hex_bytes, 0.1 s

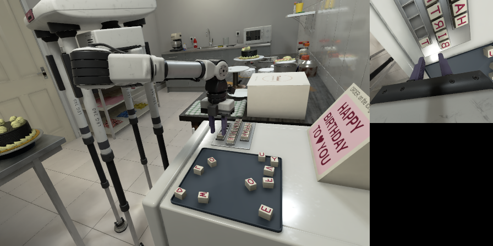R 84 347 646, -1 100 0, 84 0 -55, 34. Base. Camera 409, -5 42 91, 99 12 0

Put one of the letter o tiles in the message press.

6E18747FE80380396BB0B800800800
